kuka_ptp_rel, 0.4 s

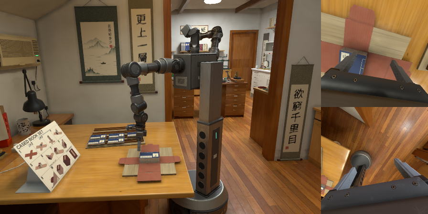R joints -14 139 20 109 -70 43 132, 416 -452 578, 0 0 -100, 0 -100 0, 110. L joints 5 94 -105 106 14 -16 135, 41 620 86, 6 7 -100, 76 -65 0, 97. Torso joints 858. Base. Camera -1046 1444 706, 70 -67 -25, -69 -72 -2

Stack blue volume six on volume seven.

R: PTP_REL {A1 -0.12, A2 0.04, A3 0.01, A4 -0.10, A5 0.04, A6 0.01, A7 -0.02}
L: PTP_REL {A1 8.07, A2 -0.74, A3 12.42, A4 -1.28, A5 -19.71, A6 -1.63, A7 5.99}
